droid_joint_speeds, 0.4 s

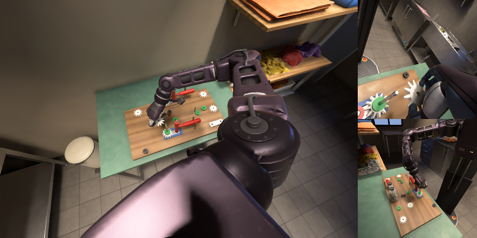R joints 61 59 -89 107 103 -51 -64, 380 -148 166, 1 0 -100, -15 99 -1, 24, tips 13 14 91, 13 65 91, 5 37 57, -8 35 51, -18 33 46. Torso joints 809. Base. Head -39 62. Camera 101 -44 711, 37 -30 -88, -64 -77 0

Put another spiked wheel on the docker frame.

[-0.09, 0.11, 0.00, 0.06, 0.05, -0.04, -0.25, 0.75, 0.000, 0.000, 0.000, 0.000, 0.000, 0.000, 0.000, 0.000, 0.000, 0.000, 0.000, 0.000, 0.000, 0.000, 0.000, 0.000, 0.000, 0.000, 0.000, 0.00, 0.00]
